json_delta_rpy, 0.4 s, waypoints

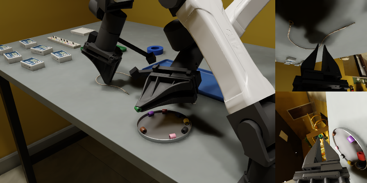R 325 306 61, -18 93 -33, -1 -34 -94, 11. L 551 194 21, 38 18 -91, -41 91 1, 17. Camera -32 698 358, 61 -65 -45, -75 -66 -5

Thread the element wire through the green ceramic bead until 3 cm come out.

{"right": {"position": {"x": -0.2, "y": -0.3, "z": -0.8}, "rotation": {"roll": -0.2, "pitch": 0.2, "yaw": 0.0}, "grip": 0.13}, "left": {"position": {"x": 0.0, "y": 0.0, "z": -8.0}, "rotation": {"roll": 0.1, "pitch": 0.5, "yaw": -0.1}}}
